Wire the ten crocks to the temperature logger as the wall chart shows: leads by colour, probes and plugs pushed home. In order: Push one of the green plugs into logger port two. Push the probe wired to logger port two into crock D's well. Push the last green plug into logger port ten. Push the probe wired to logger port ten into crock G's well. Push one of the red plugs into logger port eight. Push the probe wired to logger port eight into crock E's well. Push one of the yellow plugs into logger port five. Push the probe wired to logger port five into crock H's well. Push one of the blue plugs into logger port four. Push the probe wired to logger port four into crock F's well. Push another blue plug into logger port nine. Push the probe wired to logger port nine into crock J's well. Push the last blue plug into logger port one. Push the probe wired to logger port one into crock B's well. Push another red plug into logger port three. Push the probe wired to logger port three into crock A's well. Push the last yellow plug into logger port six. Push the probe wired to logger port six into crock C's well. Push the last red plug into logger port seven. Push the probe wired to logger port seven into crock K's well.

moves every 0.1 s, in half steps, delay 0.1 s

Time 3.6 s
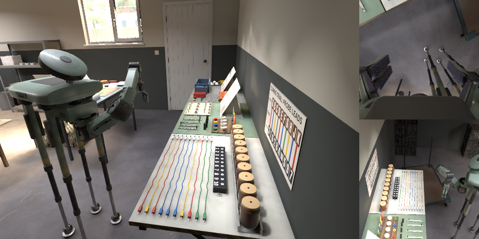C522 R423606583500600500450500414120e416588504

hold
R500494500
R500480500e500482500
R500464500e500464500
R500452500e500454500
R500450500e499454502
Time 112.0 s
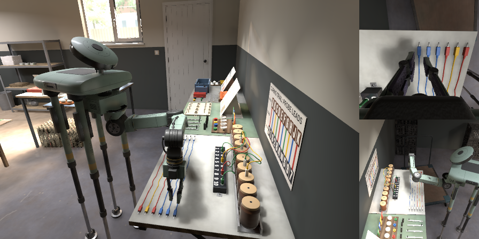C522 R487649414497599484401500516020e487605512

hold
R501534498
R502566496500502500500
R501568498
R500548500e503518504
R501530503
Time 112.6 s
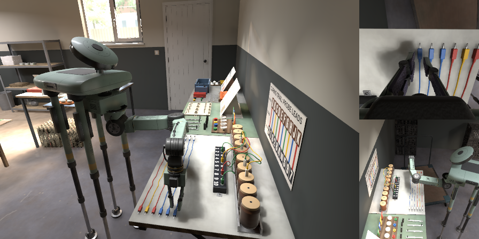C522 R488660413497599484401500517020e488611513

R502516501
hold
hold
R498502499501500498480
hold
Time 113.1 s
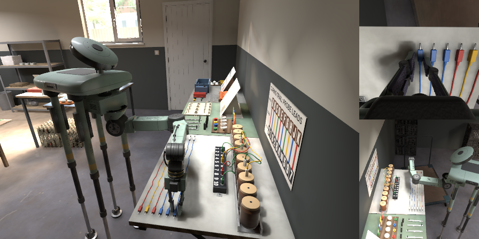C522 R488664414497599484401500516020e488612513

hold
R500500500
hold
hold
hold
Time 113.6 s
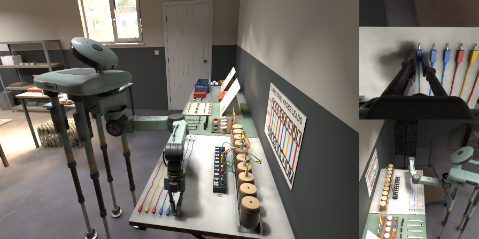C522 R488664414498599485401501516011e488612513

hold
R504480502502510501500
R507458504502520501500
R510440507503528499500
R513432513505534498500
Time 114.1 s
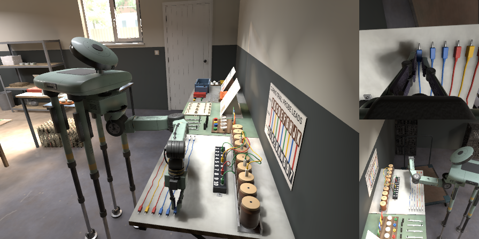C522 R489660414497599486403500524011e487610512

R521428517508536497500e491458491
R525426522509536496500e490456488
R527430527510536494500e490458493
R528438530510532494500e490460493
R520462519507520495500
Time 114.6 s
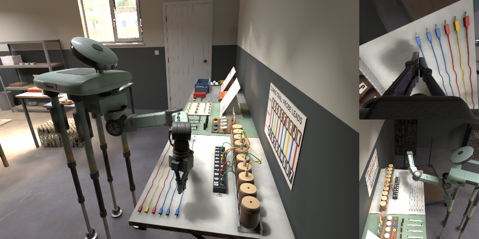C522 R494641419496600494416500554000e485600511

R506490505
hold
R500500500500500500520
R498500499499494502500
R497504496496484503500
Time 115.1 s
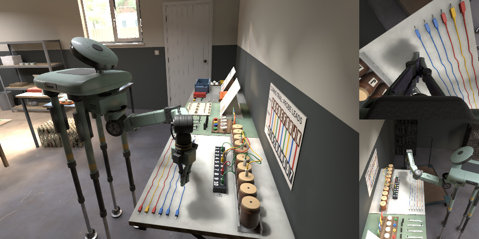C522 R496636422498600497421500562000e485597510

R494514490496476503500
R487524482494472504500
R481532475494470504500
R479538474494468504500
R479538474492468503500e504514502
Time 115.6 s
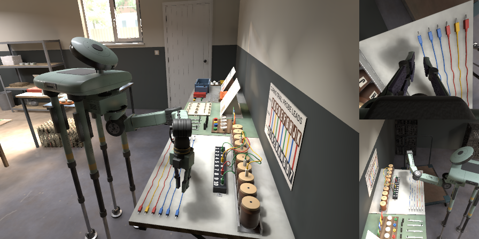C522 R494640418496600492410500543020e485600510

R482538478492468503500
R488528487494474504500
R494520495495480502500
R499510497
R498504499500496500500
